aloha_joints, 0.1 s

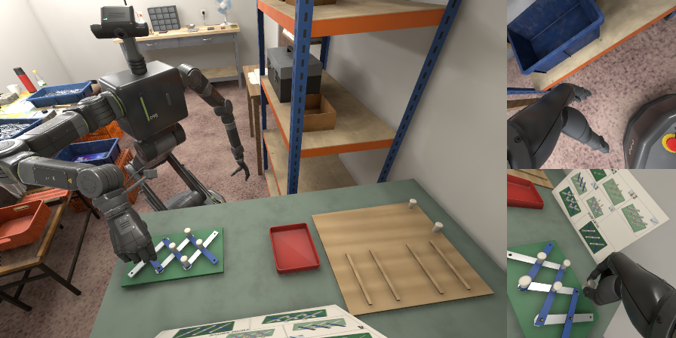R joints 103 62 -99 88 66 -60 48, 596 -402 939, 3 -1 -100, 97 -24 3, 3, tips 15 34 125, 16 59 126, 6 44 69, -10 41 61, -21 40 55. L joints -2 42 -61 48 56 -7 65, 103 400 347, -26 -48 -84, -57 -62 54, 96, tips 15 12 123, 21 -106 124, 4 -106 125, -13 -107 122, -28 -104 102. Torso joints 239. Base. Camera 1023 -455 1472, -51 57 -65, 77 63 -6
[-0.029, 0.731, -1.064, 0.834, 0.975, -0.120, 1.132, 1.00, 0.015, 0.012, 0.123, 0.021, -0.106, 0.124, 0.004, -0.106, 0.125, -0.013, -0.107, 0.122, -0.028, -0.104, 0.102, 1.803, 1.087, -1.721, 1.545, 1.156, -1.051, 0.833, 0.03, 0.015, 0.034, 0.125, 0.016, 0.059, 0.126, 0.006, 0.044, 0.069, -0.010, 0.041, 0.061, -0.021, 0.040, 0.055, 0.239, 0.000, 0.000, 0.000]

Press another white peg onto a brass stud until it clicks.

[-0.029, 0.731, -1.063, 0.834, 0.975, -0.120, 1.132, 1.00, 0.015, 0.012, 0.123, 0.021, -0.106, 0.124, 0.004, -0.106, 0.125, -0.013, -0.107, 0.122, -0.028, -0.104, 0.102, 1.781, 1.092, -1.725, 1.542, 1.144, -1.027, 0.837, 0.00, 0.017, 0.044, 0.122, 0.017, 0.048, 0.122, 0.006, 0.044, 0.067, -0.010, 0.042, 0.059, -0.021, 0.041, 0.054, 0.239, 0.000, 0.000, 0.000]
